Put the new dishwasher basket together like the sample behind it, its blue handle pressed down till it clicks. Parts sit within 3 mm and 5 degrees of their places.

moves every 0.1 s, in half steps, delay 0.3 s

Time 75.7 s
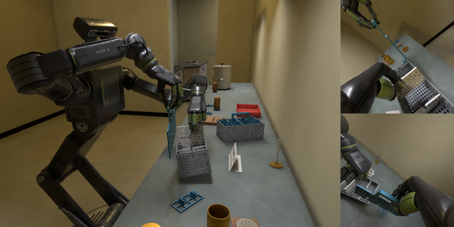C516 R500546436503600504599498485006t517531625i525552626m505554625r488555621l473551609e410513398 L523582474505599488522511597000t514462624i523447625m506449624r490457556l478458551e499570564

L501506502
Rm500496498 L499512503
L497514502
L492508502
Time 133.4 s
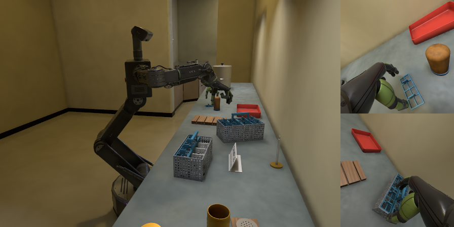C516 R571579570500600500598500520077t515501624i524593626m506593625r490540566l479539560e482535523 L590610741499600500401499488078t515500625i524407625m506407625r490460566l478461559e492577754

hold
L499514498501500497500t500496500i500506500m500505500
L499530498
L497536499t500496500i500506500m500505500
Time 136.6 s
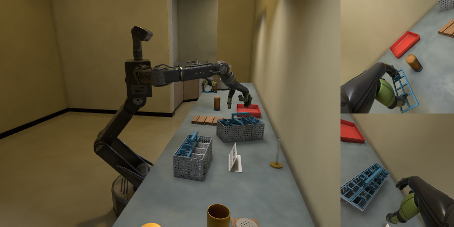C516 R585574531500600500598500520077t515501624i524593626m506593625r490540566l479539560e486533525 L579590733501600500409501541054t515490624i524421625m507421625r490458556l478458551e489570761

L473484486498538501500
L473482486498538501500
L475480485497538499500
L474480483499538498500
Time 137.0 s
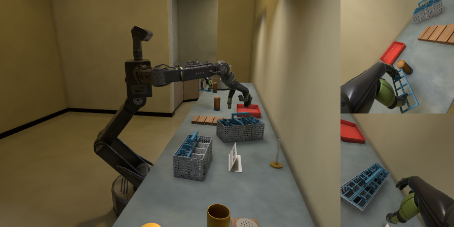C516 R585574531500600501598500521077t515501624i524593626m506593625r490540566l479539560e487533525 L575587730500600500422500563054t515490624i524421625m507421625r490458556l478458551e490569762

L472482484500536500500
L473482486498538501500
L473482486498538501500
L475482485500538500500
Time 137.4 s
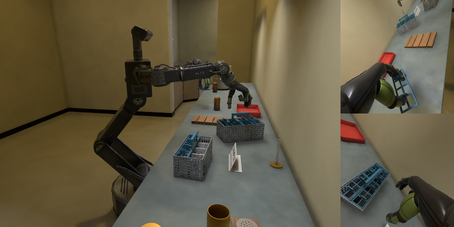C516 R585574531500600501598500521077t515501624i524593626m506593625r490540566l479539560e487533525 L568583726501600500447501585054t515490624i524421625m507421625r490458556l478458551e491567761

L475482485500536500500
L475482485498536501500
L478486490498530501500e511484496
L484490493500520500500e505484501
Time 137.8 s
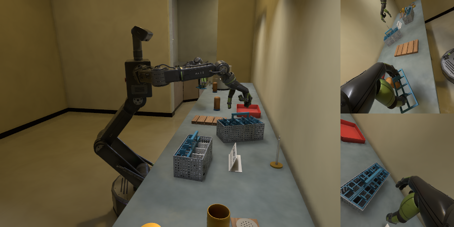C516 R585574531500600501598500521077t515501624i524593626m506593625r490540566l479539560e487533525 L563579722501600500473500596054t515490624i524421625m507421625r490458556l478458551e494565760

L490494499
hold
hold
L498498501
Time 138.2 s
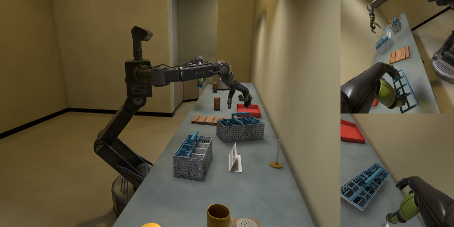C516 R585574531500600501598500521077t515501624i524593626m506593625r490540566l479539560e487533525 L559577720500600500492500600054t515490624i524421625m507421625r490458556l478458551e496562759

hold
B499495499
B496488496
B493479492
B490470489
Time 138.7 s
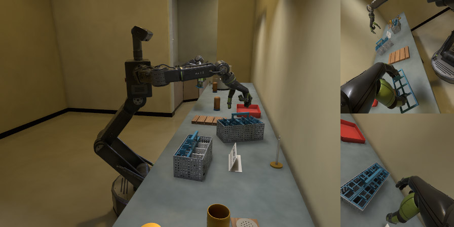C516 R585574531500600500598500521077t515501624i524593626m506593625r490540566l479539560e486533525 L559577720500600500492500600054t515490624i524421625m507421625r490458556l478458551e496562759

B487462487
B485456485
B483451483
B481447481
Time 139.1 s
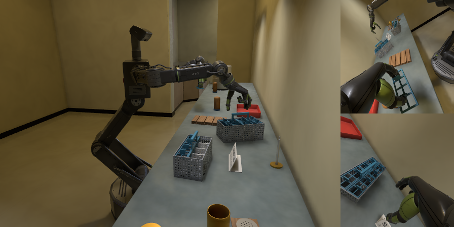C516 R580574517500600500598500519077t515501624i524593626m506593625r490540566l479539560e482533515 L559577706500600499494501600054t515490624i524421625m507421625r490458556l478458551e496562749

B480444480
L497496499500502500500 B480442479
B480441479
B480442480
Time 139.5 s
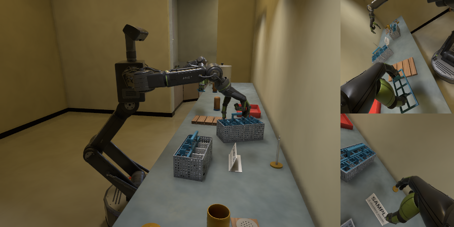C516 R568574486500600500599500513077t515501624i524593626m506593625r490540566l479539560e471533491 L557577676500600500500500600054t515490624i524421625m507421625r490458556l478458551e497562724

B481444481
B482448482
L498500508 B483453483
B486459485
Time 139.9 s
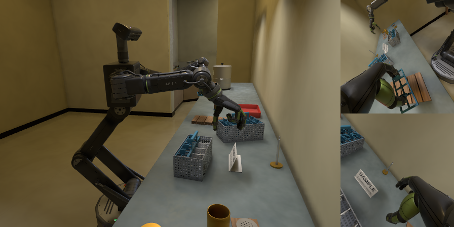C516 R553574455500600501600500508077t515501624i524593626m506593625r490540566l479539560e455533463 L554577645500600500506500600054t515490624i524421625m507421625r490458556l478458551e496562693

B489466488
B491473491
B494481494
B497490497
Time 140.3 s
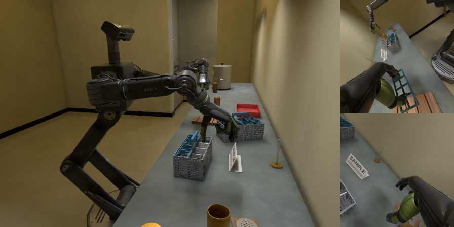C516 R537574425500600501600500502077t515501624i524593626m506593625r490540566l479539560e441533441 L548577615500600500512500599054t515490624i524421625m507421625r490458556l478458551e494562669

B499496498
B499493497
B498485495
B497475492
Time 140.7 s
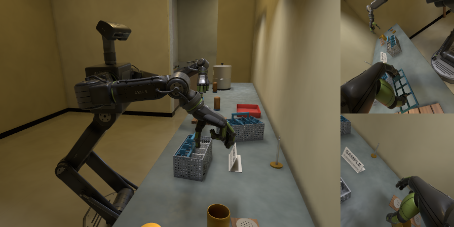C516 R532574416500600501600500501077t515501624i524593626m506593625r490540566l479539560e435533432 L546577606500600500514500599054t515490624i524421625m507421625r490458556l478458551e492562658

R493504488 B496467488
B495460486
B495455485
B494450483
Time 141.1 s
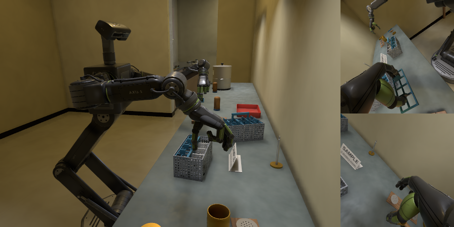C516 R528573408500600500600500499077t515501624i524593626m506593625r490540566l479539560e432533425 L546577597500600499515501599054t515490624i524421625m507421625r490458556l478458551e493562651

B493446481
B493443480
B493441480
B492441480
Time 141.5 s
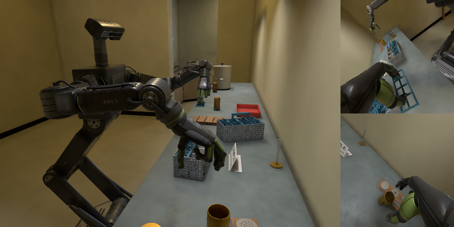C516 R516574381500600500600500494077t515501624i524593626m506593625r490540566l479539560e421533405 L543577570500600500520501598054t515490624i524421625m507421625r490458556l478458551e493562628

B492442480
B493444480
B494448482
B494453484
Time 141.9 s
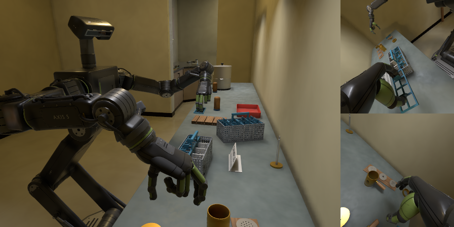C516 R499574349500600501599500487077t515501624i524593626m506593625r490540566l479539560e406533380 L538577536500600500526500596054t515490624i524421625m507421625r490458556l478458551e491562598

B495459486
B496465488
B497472490
B497481493
